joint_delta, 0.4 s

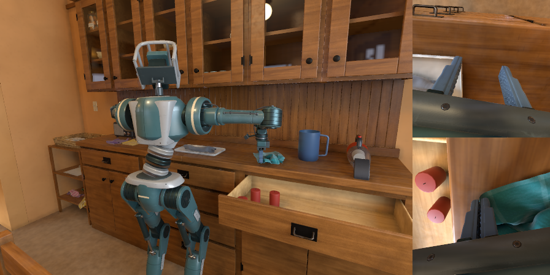R joints 86 92 -100 113 -95 77 -80, 336 -448 209, 0 1 -100, 98 21 0, 2. L joints 89 60 -85 117 91 -94 43, 403 246 297, 0 0 -100, 25 97 0, 56. Torso joints 439. Base. Camera -916 -676 599, 89 40 -20, 41 -91 -3

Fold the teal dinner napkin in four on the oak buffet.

R496432510475500504507501 B500500463
